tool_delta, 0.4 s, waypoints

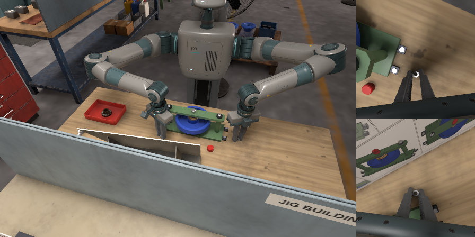R -88 801 703, 0 100 0, -68 0 73, 19. L 269 800 679, 0 100 0, 97 0 23, 19. Base. Camera 813, -1 70 71, 100 1 0

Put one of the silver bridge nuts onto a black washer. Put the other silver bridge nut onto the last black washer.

R500500484500500499481 L500500485500500500481 B500500500
